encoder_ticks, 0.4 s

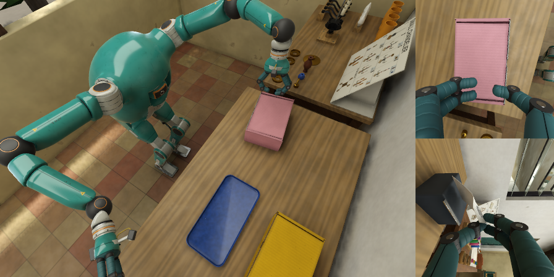R joints 123 125 -115 108 -15 -44 120, 542 -691 156, 82 -58 -5, 6 1 100, 0, tips 0 -5 145, 12 5 145, -12 5 145. L joints 141 56 -94 66 -61 82 -137, 652 126 160, 12 -22 -97, -99 -9 -10, 23, tips 0 21 130, 12 -20 131, -12 -20 131. Torso joints 321. Base. Camera 747 -516 785, -30 44 -84, 87 48 -6
3443,3473,735,3280,1875,1548,3414,0,0,-5,145,12,5,145,-12,5,145,3653,2685,973,2796,1355,2979,488,23,0,21,130,12,-20,131,-12,-20,131,321,0,0,2048

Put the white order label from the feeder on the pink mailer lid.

3428,3483,782,3409,1842,1586,3384,0,0,6,139,12,-1,143,-12,-1,142,3653,2686,973,2796,1355,2979,488,23,0,21,130,12,-20,131,-12,-20,130,321,0,0,2048
